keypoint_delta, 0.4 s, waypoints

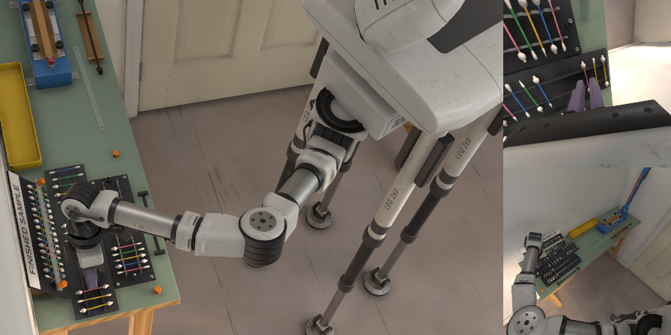R -105 1597 720, 11 94 -32, 31 -34 -89, 10. Camera 2441, 13 83 54, 99 -15 0

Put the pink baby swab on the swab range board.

R503521493500499499500499499
